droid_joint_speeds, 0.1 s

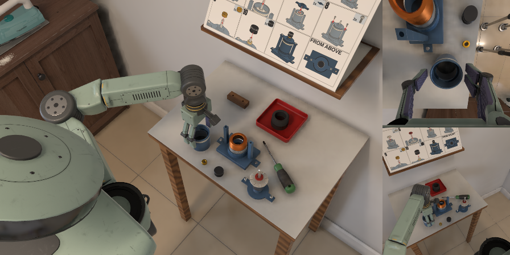R joints -79 103 82 121 75 90 47, 613 121 64, 0 0 -100, -100 0 0, 82. Torso joints 597. Base. Camera 140 -396 1064, 38 45 -81, 66 -74 -10

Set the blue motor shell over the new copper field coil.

[-0.01, -0.01, 0.02, 0.01, 0.02, -0.01, 0.00, 0.32, 0.000, 0.000, 0.000, 0.00]
